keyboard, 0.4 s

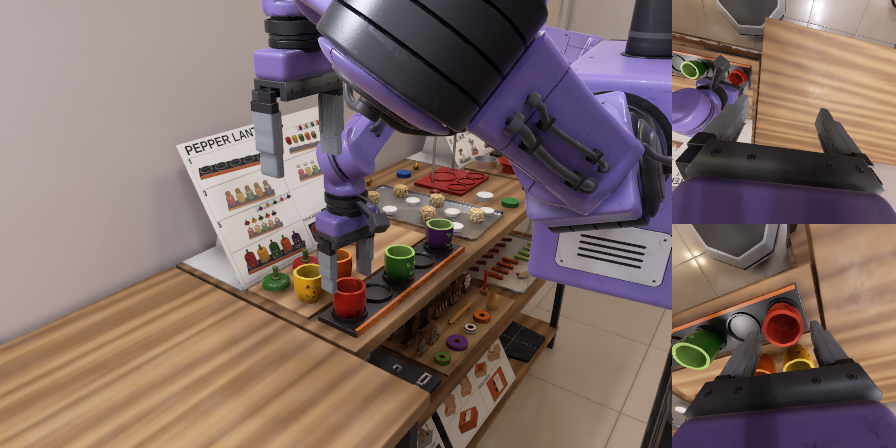R 10 455 781, 0 100 0, -73 0 -68, 70. L -43 188 611, 0 100 0, -62 0 -78, 94. Base. Camera 1341, -1 42 91, 100 2 0

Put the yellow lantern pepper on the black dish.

R> a40 r6 w33 e15
